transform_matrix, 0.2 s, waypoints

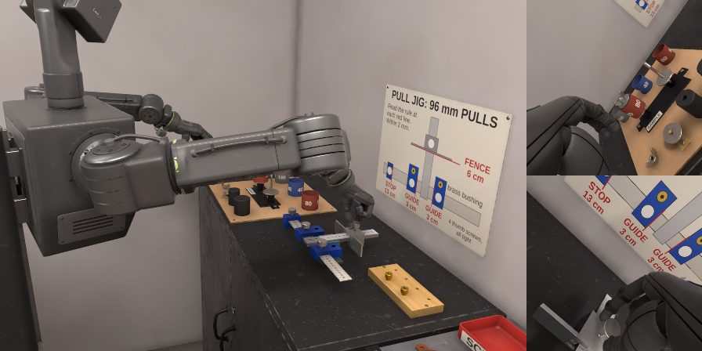R 648 -173 91, -1 -1 -100, 95 -31 -1, 4, tips 4 27 105, 22 49 105, 6 38 58, -8 34 53, -17 34 47. L 513 380 160, 32 12 -94, -90 36 -26, 53, tips 12 -6 104, 20 -72 105, 5 -72 106, -8 -34 56, -18 -33 50. Base. Camera -132 -866 561, 55 77 -33, 81 -58 2
right matrix: 0.306 0.952 -0.011 0.648 0.952 -0.306 -0.010 -0.173 -0.012 -0.008 -1.000 0.091; gripper: 0.004; thumb: 0.004 0.027 0.105; index: 0.022 0.049 0.105; middle: 0.006 0.038 0.058; ring: -0.008 0.034 0.053; little: -0.017 0.034 0.047
left matrix: -0.306 -0.897 0.320 0.513 -0.926 0.359 0.118 0.380 -0.221 -0.260 -0.940 0.160; gripper: 0.053; thumb: 0.012 -0.006 0.104; index: 0.020 -0.072 0.105; middle: 0.005 -0.072 0.106; ring: -0.008 -0.034 0.056; little: -0.018 -0.033 0.050
base: 0.000 0.000 0.000

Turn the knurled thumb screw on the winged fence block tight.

right matrix: 0.306 0.952 -0.011 0.648 0.952 -0.306 -0.010 -0.173 -0.013 -0.008 -1.000 0.091; gripper: 0.000; thumb: 0.014 0.034 0.102; index: 0.016 0.043 0.102; middle: 0.006 0.038 0.057
